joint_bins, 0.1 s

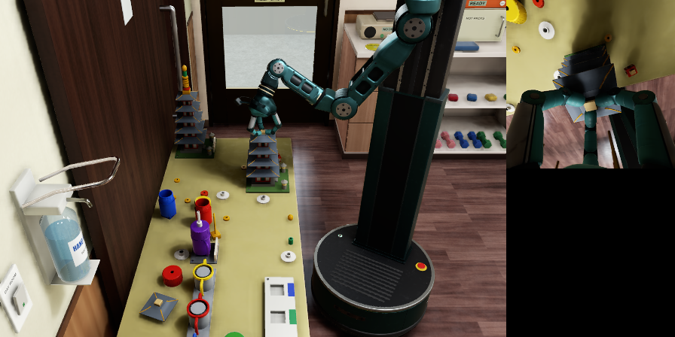R joints 71 25 97 31 -97 135, 280 -411 935, -2 0 -100, -97 26 2, 17, tips 0 -18 135, 14 8 136, -14 8 136. Torso joints 716. Base. Camera 1545 343 1808, -69 -44 -57, -53 85 -1

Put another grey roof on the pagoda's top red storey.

128 128 129 128 127 128 30 128 128 128 130 128 128 126 128 128 128 128 128 128
